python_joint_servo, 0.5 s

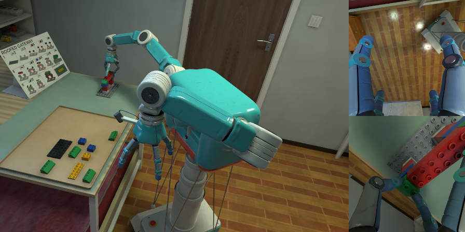R joints 24 107 -71 49 138 -70 -21, 196 -829 868, 0 1 -100, 81 -59 -1, 25, tips 0 -18 122, 101 0 104, 0 20 122, -99 0 106. L joints 122 72 -86 84 -60 108 -49, 451 314 1180, 0 0 -100, 1 -100 0, 126, tips 0 73 123, 73 0 123, 0 -73 123, -73 0 123. Torso joints 376. Base. Camera 709 817 1702, -45 -70 -55, -88 46 14
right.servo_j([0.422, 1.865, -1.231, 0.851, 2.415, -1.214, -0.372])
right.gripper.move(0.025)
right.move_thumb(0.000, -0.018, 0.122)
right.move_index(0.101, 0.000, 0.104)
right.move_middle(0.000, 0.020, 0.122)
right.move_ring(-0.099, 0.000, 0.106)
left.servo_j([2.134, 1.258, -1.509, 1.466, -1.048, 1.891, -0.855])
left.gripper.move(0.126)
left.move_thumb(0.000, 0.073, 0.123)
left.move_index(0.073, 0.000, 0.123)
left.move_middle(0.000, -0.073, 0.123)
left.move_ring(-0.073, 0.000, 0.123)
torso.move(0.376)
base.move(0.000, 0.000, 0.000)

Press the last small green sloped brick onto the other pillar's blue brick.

right.servo_j([0.412, 1.843, -1.234, 0.844, 2.421, -1.195, -0.375])
right.gripper.move(0.010)
right.move_thumb(0.000, 0.004, 0.109)
right.move_middle(0.000, -0.011, 0.102)
right.move_ring(-0.098, 0.000, 0.107)
left.servo_j([2.135, 1.254, -1.509, 1.465, -1.048, 1.892, -0.853])
